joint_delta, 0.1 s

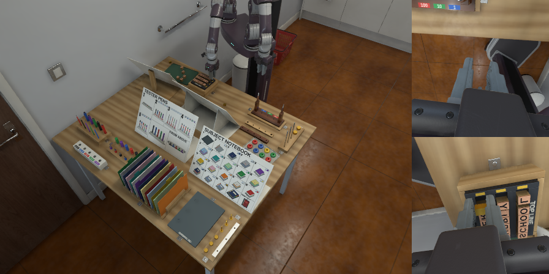R joints -50 43 26 76 1 35 -68, 348 164 112, 0 1 -100, 89 47 0, 18. L joints 72 -3 20 129 -1 34 -50, 137 431 269, -1 0 -100, 35 -94 -1, 23. Torso joints 794. Base. Camera 1013 1646 1420, -24 -59 -77, -91 41 -3

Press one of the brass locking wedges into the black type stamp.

R500502501500500498500494 B500500500
